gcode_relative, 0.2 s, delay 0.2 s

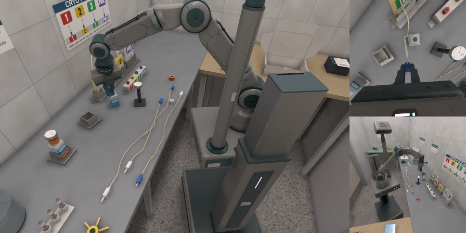R 181 591 145, 10 5 -99, 46 -89 0, 13. Base. Camera -594 397 711, 72 -9 -69, -10 -99 3

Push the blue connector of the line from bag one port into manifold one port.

G91 G1 X24.0 Y-12.6 Z-0.4 A3.3 B-4.9 C4.9 S0.0
